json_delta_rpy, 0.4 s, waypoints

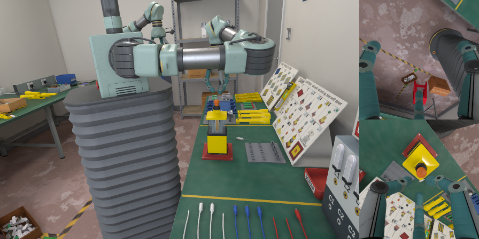R 397 -110 301, 1 0 -100, 26 97 1, 31, tips 0 -23 147, 20 12 147, -20 12 146. L 304 451 432, 0 0 -100, 50 -87 0, 142, tips 0 82 147, 71 -41 147, -71 -41 147. Base. Camera -35 -911 532, 28 89 -37, 94 -33 -8

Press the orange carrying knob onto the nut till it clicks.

{"right": {"position": {"x": 66.4, "y": -40.0, "z": 27.7}, "rotation": {"roll": -0.1, "pitch": 0.2, "yaw": 0.0}, "thumb": {"thumb_x": 0.0, "thumb_y": -0.1, "thumb_z": 0.0}, "index": {"index_x": -0.4, "index_y": -0.6, "index_z": 0.0}, "middle": {"middle_x": 0.8, "middle_y": -0.6, "middle_z": -0.1}}, "left": {"position": {"x": 0.1, "y": -0.3, "z": 0.1}, "rotation": {"roll": 0.1, "pitch": 0.0, "yaw": 0.0}}, "base": {"forward": 0.1, "left": 0.1, "turn_left": 0.0}}
